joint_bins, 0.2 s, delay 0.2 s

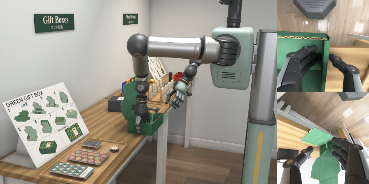R joints 83 87 -118 137 -25 -18 -16, 389 -226 869, 40 45 -80, -72 69 3, 51, tips 0 -36 145, 23 33 147, 0 33 147, -23 33 147. L joints 96 19 -124 103 -58 -2 79, 468 97 807, 0 2 -100, 5 100 2, 33, tips 0 25 144, 23 -26 147, 0 -26 146, -23 -25 146. Torso joints 739. Base. Camera -15 1545 1408, 32 -91 -25, -94 -33 2

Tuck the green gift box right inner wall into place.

116 130 120 119 154 129 130 101 128 128 128 128 128 128 128 128 128 128 128 128 128 126 129 127 127 127 131 140 128 133 128 128 123 128 128 123 128 128 123 128 128 128 128 128
